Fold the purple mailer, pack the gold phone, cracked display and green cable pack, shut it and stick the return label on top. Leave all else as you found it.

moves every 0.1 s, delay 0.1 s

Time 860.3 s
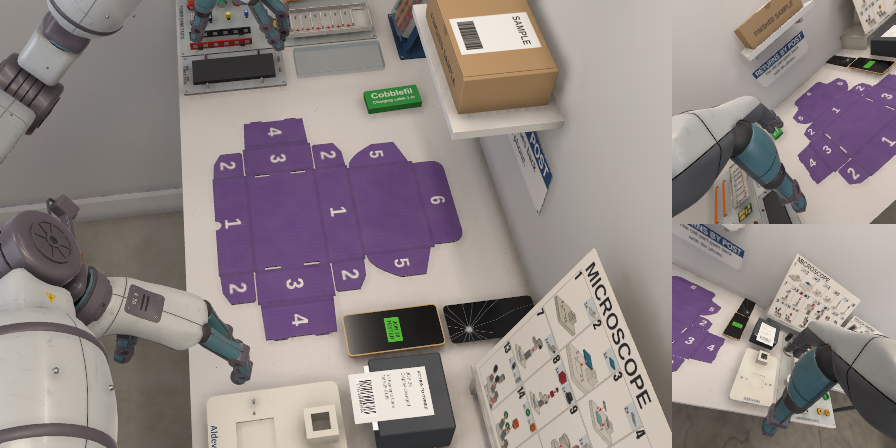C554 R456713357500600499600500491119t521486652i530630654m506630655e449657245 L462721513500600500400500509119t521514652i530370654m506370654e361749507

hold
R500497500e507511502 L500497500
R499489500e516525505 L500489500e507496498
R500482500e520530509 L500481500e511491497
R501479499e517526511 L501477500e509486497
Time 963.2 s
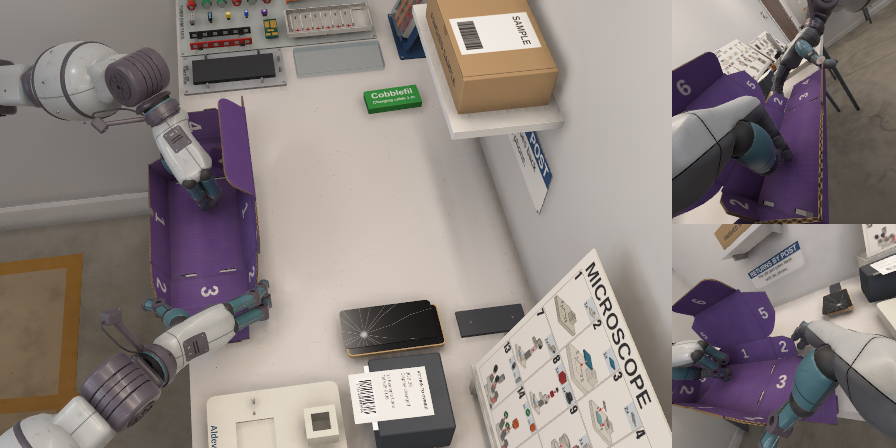C554 R449774417486553584599500517119t522469642i530656634m506646644e346772292 L445778466524597491443522579000t513440647i527450650m509444580e328774538

R501498502t500492496m500488507 Lt511482494i503516491
R501498502t500488492i500501500m500492504 Lt510487495i503511494m500499497
R501498501t500499499i500497502m500499499 Lt509493498i503505498
R501498502t500514506i500491505m500498498 Lt508500500i502498501m500499497
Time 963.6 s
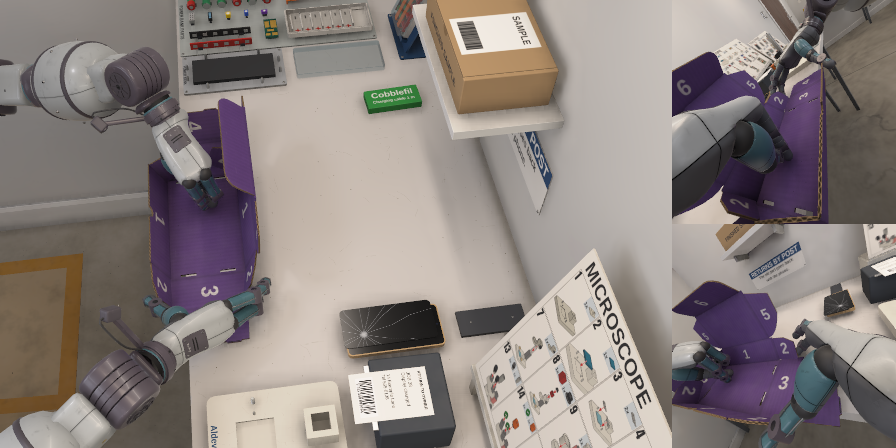C554 R449773418486553584599500517119t521467641i530658631m506634653e346771292 L445778466524597491443522579000t512439648i527449650m509443579e328774538

R501497502t501526512i500485508m500494499 Lt506507503i500491504m500499497
Rt501522508 Lt503511504i497487505m500501502
R501499501t501518505i500489506m500491502 Lt504508503i499489504m500502506
Ri500493504m500491502 Lt504507503i500490504m500503508
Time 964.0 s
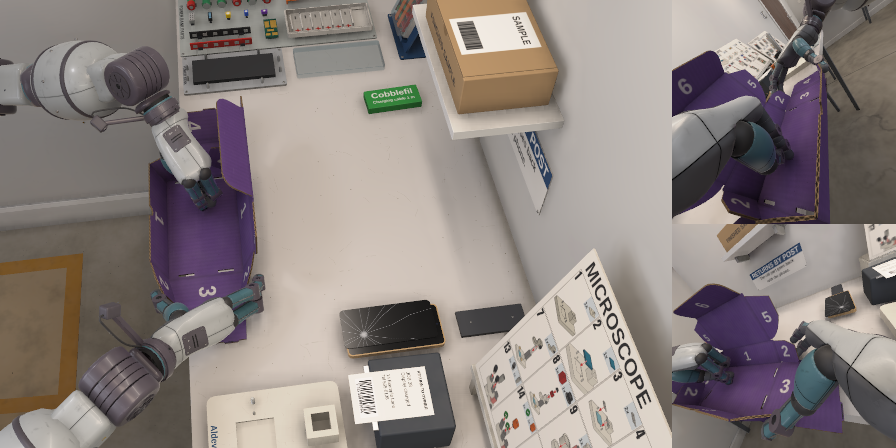C554 R449772418486553584599500517119t521486649i530645639m506630651e347771293 L445777467524597491443521579000t514442648i529448651m509442575e328774538

R501500501t500507501i500493504m500490503 Lt504506502i501490504m500502507
R501500501t500510501i500490506m500488503
R501500501t500512502i500489507m500488502 Lt503506502
Rt500512502i500490506m500490501 Lt503506502i502489504m500500501
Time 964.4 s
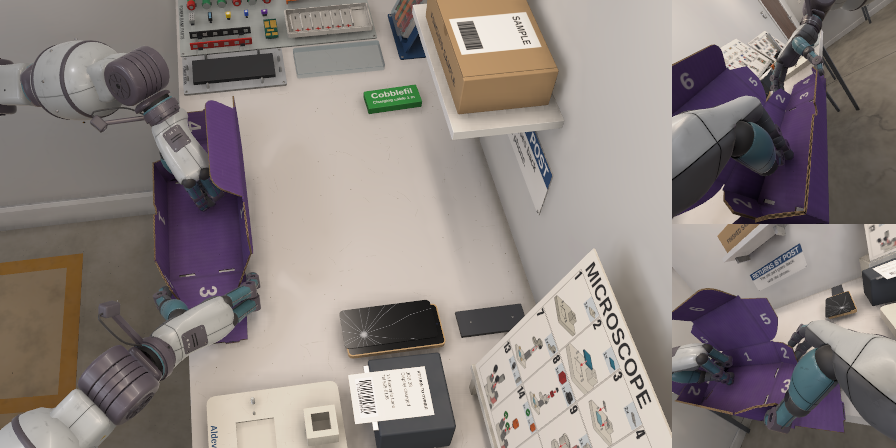C554 R449771419486553584599500517111t521496651i529636644m506620654e347771293 L445777467524597491443521579000t514443649i529448651m509446584e328774538

R501501501t500511502i500491505m500492500
Rt500521503i500480509m500482498 Lt502506502i502489504
Rt500521502i500480509m500482498 Lt502506502
Rt501526497i500475504m500477497 Li502490504
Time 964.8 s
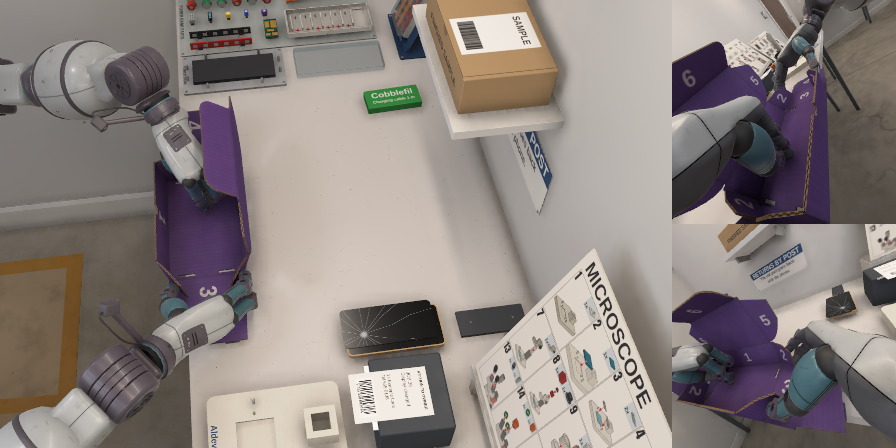C554 R449771419486553584599500517086t522510654i529623653m506609655e347771293 L445777467524597491443522579000t513444649i530447651m509446585e328774538

Rt501517496m500490499 Lt502505501i502490504
Rm500493499
Rt500506497i500493497m500492500 Li502490504
Rt500508498i500489497m500485500
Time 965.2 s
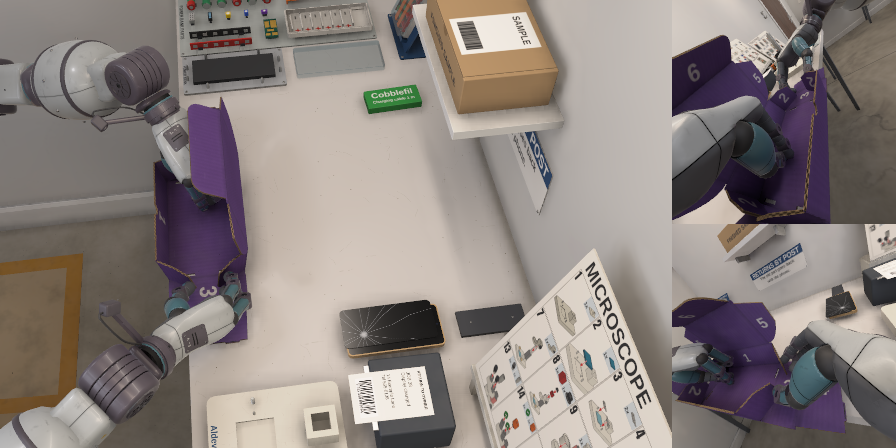C554 R449771419486553584599500517040t522533652i529599657m506589653e347771293 L445777467524597491443522579000t513447649i530446651m509446585e328774538

Rt500501500i500494498m500488501
Rt500495502i501500499m500494501
Rt500493502
Rt500492501i501504500m500501500
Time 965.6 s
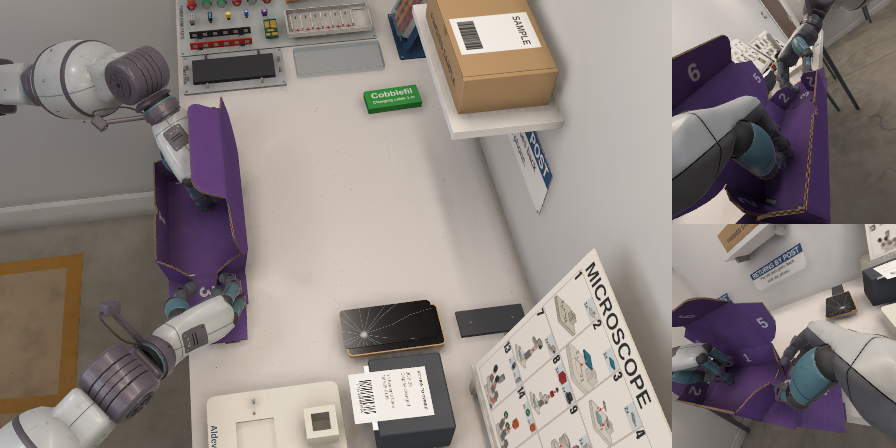C554 R449771419486553584599500517028t522536651i529593654m506576653e347771293 L445777467524597491443521579000t513448649i530446652m509446585e328774538

Rm500501500
Rt500500501i500499500m500498500
Rt501502500
R500501504t501503500
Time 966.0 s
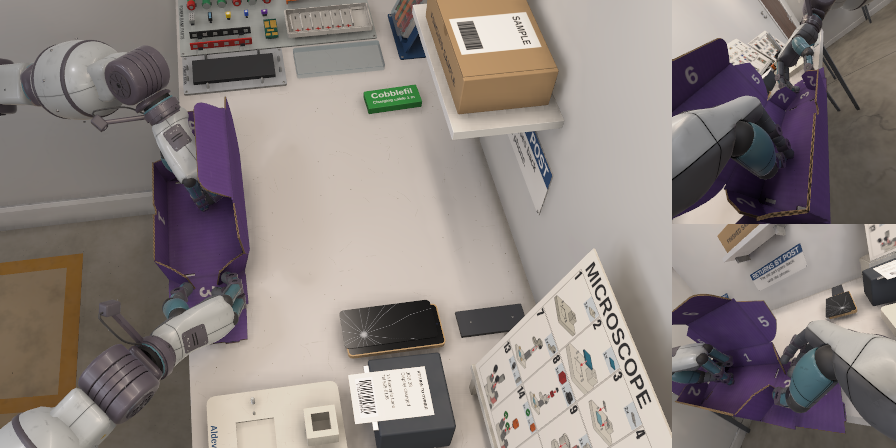C554 R449771419486553584599500517037t521529652i530596654m506576654e347771293 L445777467524597491443521579000t513448649i530446652m509446585e328774538

R500501507i500498500
R499501510i500498500 Li502489504
R499501511 Lt501503501
R499502511m500512500
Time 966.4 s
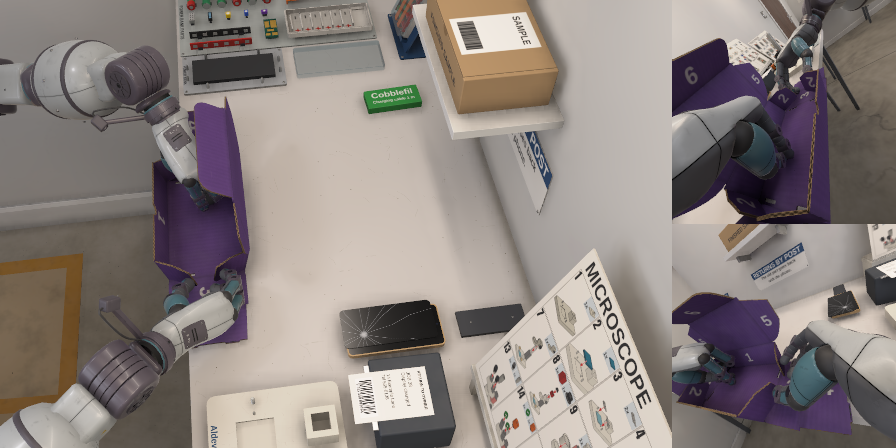C554 R448771421486553584599500517032t522532652i530594654m506574654e348772294 L445777467524597491443521579000t513448649i530447652m509446585e328774538

R500502510t500499501m500512501
R499502513
R498501517
R497501520t500503499i500499500m500500499
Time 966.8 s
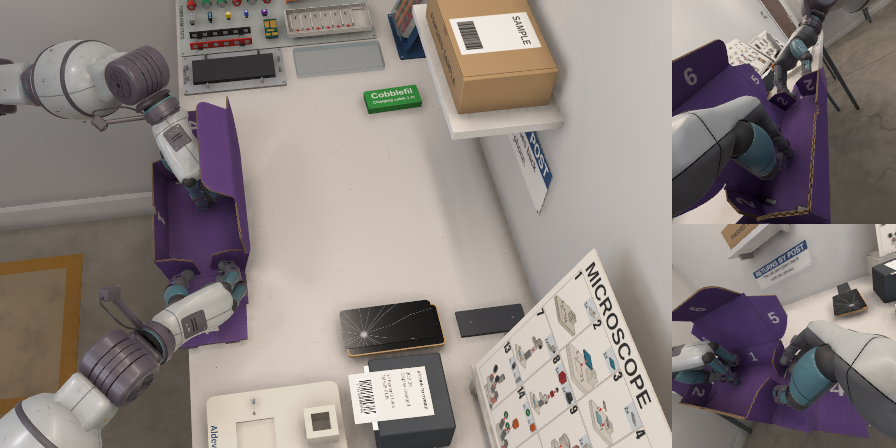C554 R448771426486553584599500517037t521532653i530593654m506585654e349774297 L445777467524597491443521579000t513449649i530446652m509446585e328774538

R498501521
R498502520t501502499
R498502519t501502500i500498500m500499500
R498501513t501505499i500496500m500498500
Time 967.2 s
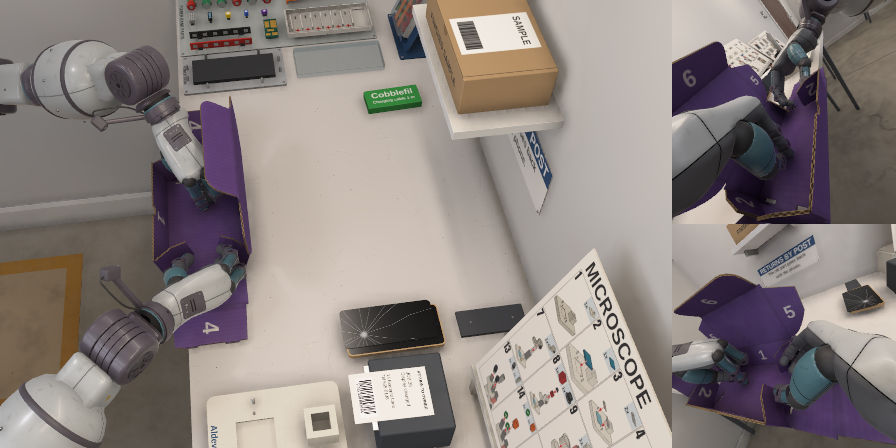C554 R446771434486553584599500517033t521534652i530592654m506585653e351776303 L445777467524597491443521579000t513449649i530446652m509446585e328774538

R500501506i500497500 Lt502501501i502490504
Rt500499500i500501500m500500501
Rt500494501i500504500m500502500
Rm500502500
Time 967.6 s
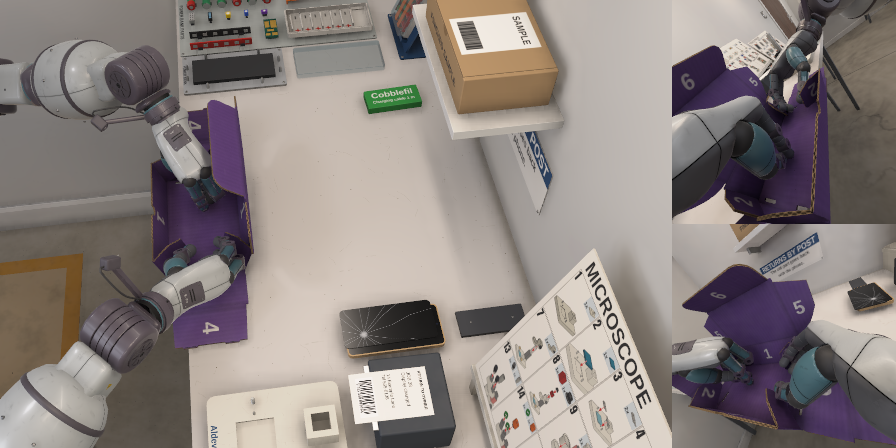C554 R446771437486553584599500517027t522539651i530588654m506584654e352777306 L445777467524597491443521579000t513449649i530446652m509446585e328774538

hold
hold
hold
Rt499500500
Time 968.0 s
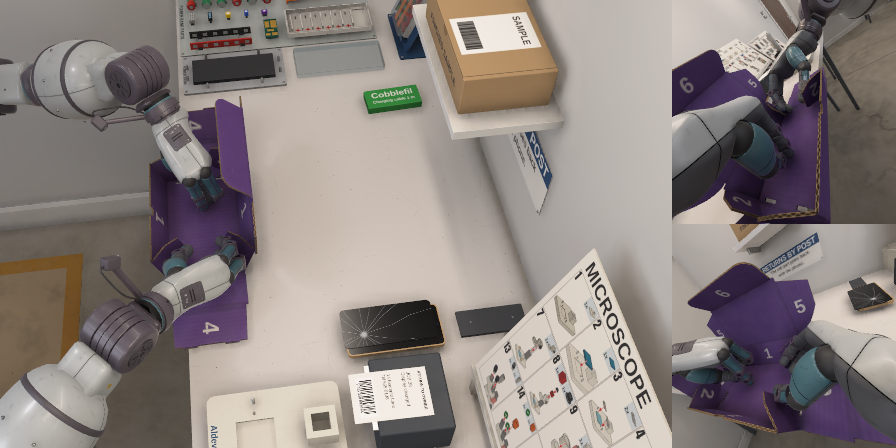C554 R446771437486553584599500517034t522534652i530592654m506585654e352777306 L445777467524597491443521579000t513449649i530446652m509446585e328774538

R501501498
R504501482
R507501461t500501500i500499500m500499500e491485471
R506499448499499497500t500502500
R502496447499497492500t500504500i500497500
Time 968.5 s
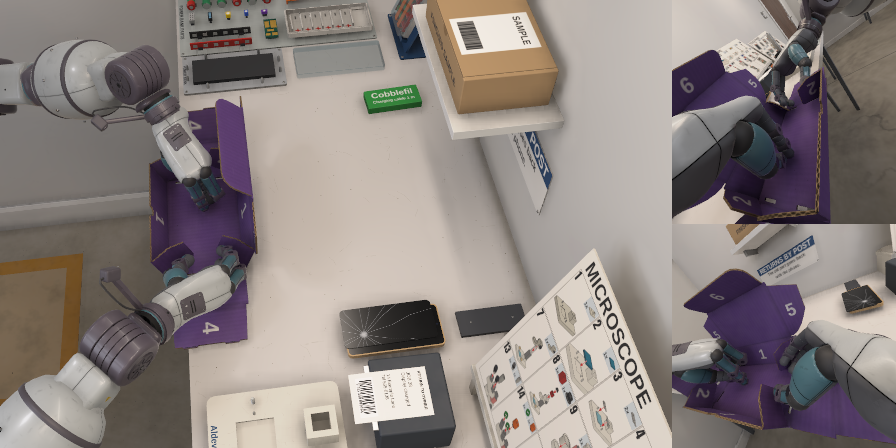C554 R447771430486553584599500517034t521534652i530592654m506585654e350775300 L445777467524597491443522579000t513449649i530446652m509446585e328774538

R493492457498493484500m500499500
R485488469497490477500t500493501i500496501m500502501
R481486476497489473500
R479487477497488472500
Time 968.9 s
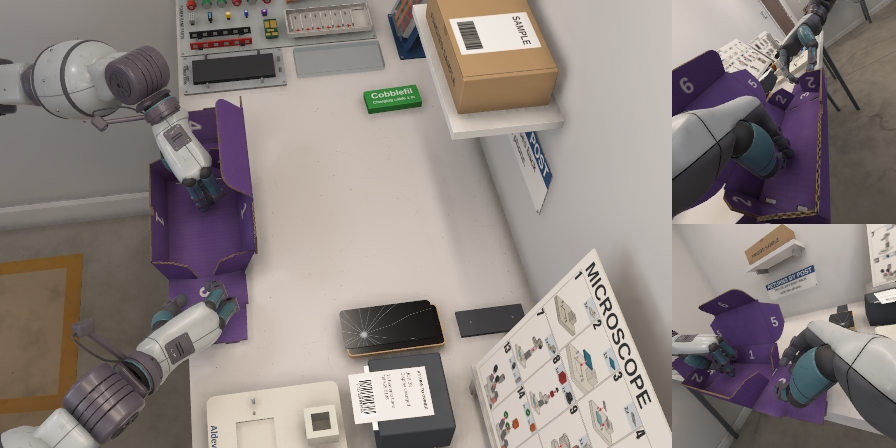C554 R444768411491558581594479525030t522537652i530589654m506585654e341768284 L445777467524597491443522579000t513449649i530446652m509446585e328774538

R484490482497490479500
R493496492498495490500
hold
hold
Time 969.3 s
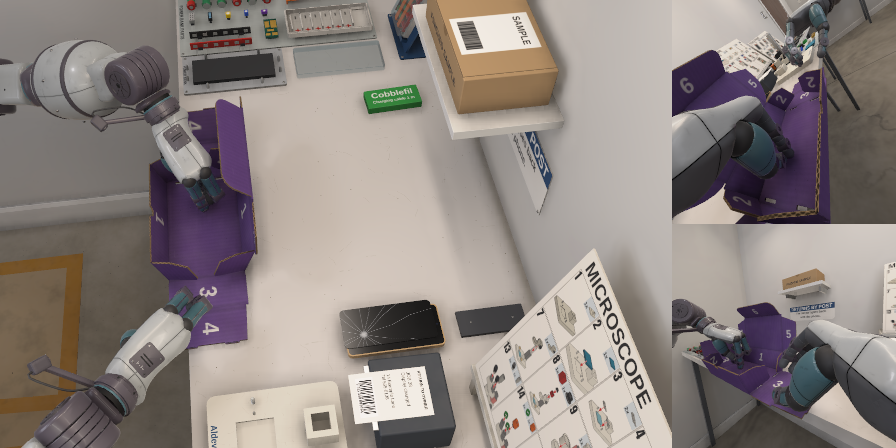C554 R438764403500563578580453538037t522529653i530587655m506586655e334765277 L445777467524597491443522579000t513449649i530446652m509446585e328774538

hold
R501501500500500500500 L501501500500500500500
hold
hold
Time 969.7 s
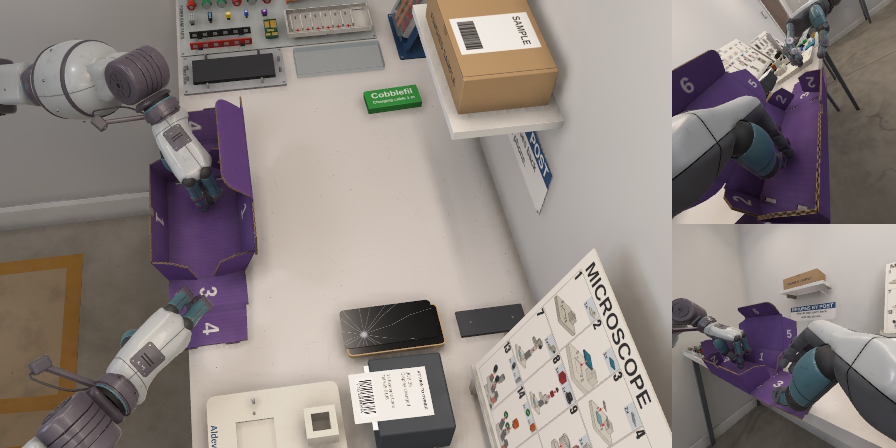C554 R438764404500563578580453538037t522529653i530587655m506586655e334765278 L445777467524597491443521579000t514449650i531442653m509446585e328774538

Lt502500501i499498501
Lt503499501i498499500
Lt504495500i498504499
R499500499500500499500 Lt505484495i500515494
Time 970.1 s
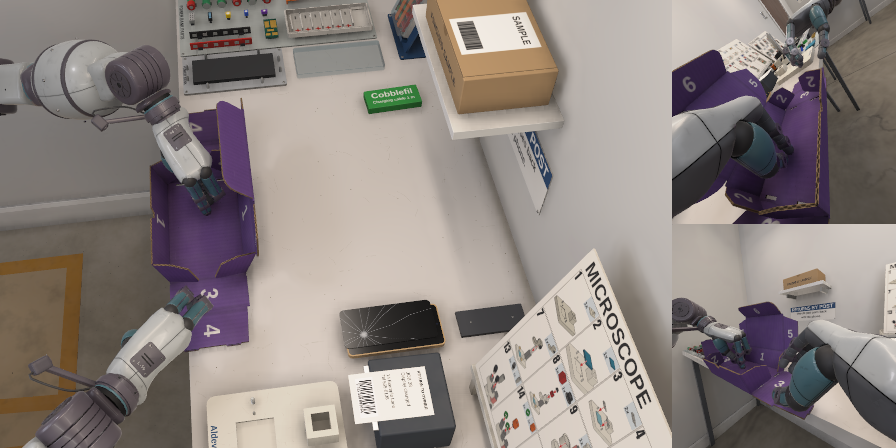C554 R438764404500563578580453538037t522529653i530587655m506586655e334765277 L445777467524597491443522579000t515450650i531438655m509446585e328774538

R493496492499496491500 L500505499t507474490i503525488m500500498
R486491485497492484500 L500508499501500500500t507474489i501526487m500500497
R489492487497494487500 L499508500t506486494i499515492m500500496
R496497495499497494500 Lt509490497i503511495m500499497
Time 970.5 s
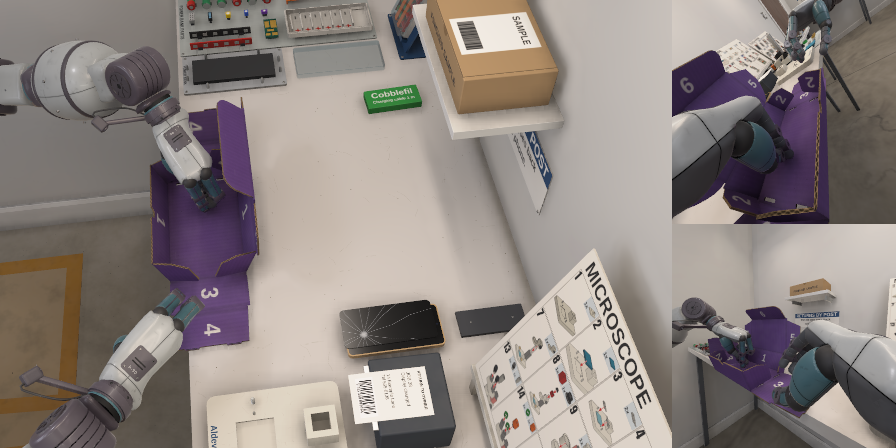C554 R435762400504564577572445543037t522529653i530587655m506586655e330766276 L445778466524597491443522579000t513440648i527447651m509445584e328774538

L501507501i503510495
Lt510491498i502509496m500500499
Lt510493499i502507497
Lt509496499i502504498m500500499
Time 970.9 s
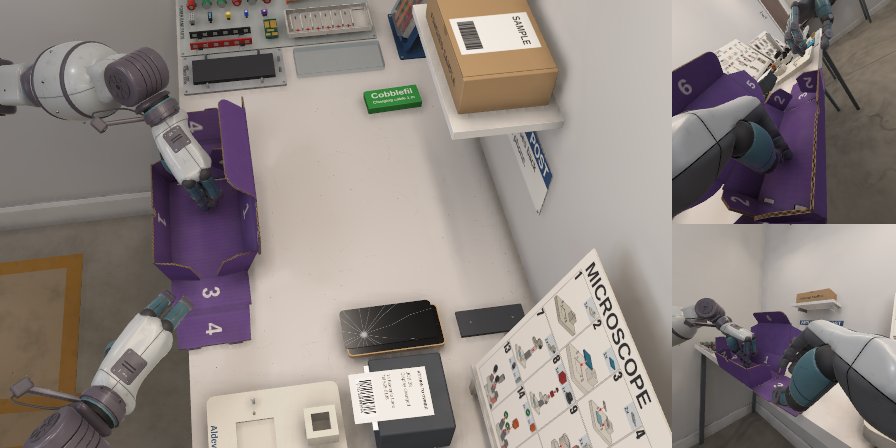C554 R434761399505565576567441545037t522529653i530587655m506586655e329767276 L445778466525597491443522579000t512440648i527447651m509444581e328774538

Lt508500501i501499500m500500497
R500501501 Lt506504502i499495502
Lt506505502i499492503m500499497
Lt505508503i499489504m500500499
